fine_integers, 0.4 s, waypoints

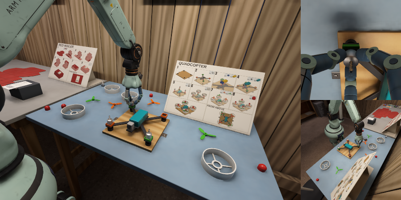R 454 -95 67, 1 -1 -100, -51 -86 1, 16, tips 0 -16 146, 14 8 146, -14 8 146. Base. Camera -109 -419 406, 83 33 -45, 40 -92 7
45424,-9527,6694,30215,-8218,205,1610,0,-1586,14602,1404,831,14631,-1400,769,14600,0,0,0

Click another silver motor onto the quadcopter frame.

45424,-9527,6094,30303,-8170,104,113,0,-177,13892,-401,-260,13531,394,-208,13615,-8,-20,1
